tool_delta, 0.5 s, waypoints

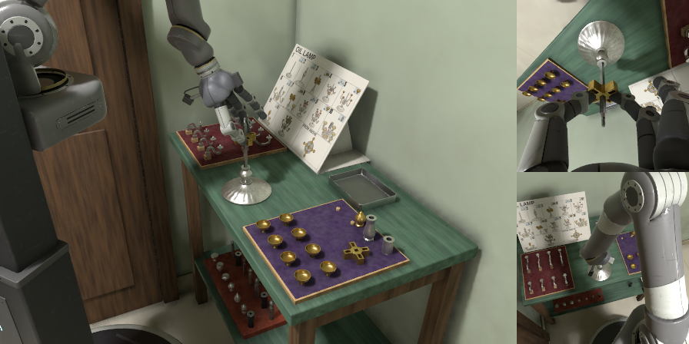R -43 531 1088, 44 90 -6, 24 -5 97, 21, tips 0 -24 174, 30 94 176, 0 20 177, -30 95 176. Base. Camera 712, 0 51 86, 100 1 0

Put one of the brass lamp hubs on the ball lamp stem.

R506499509500500500486t500511496i500500500m500479491r500500500 B501500500
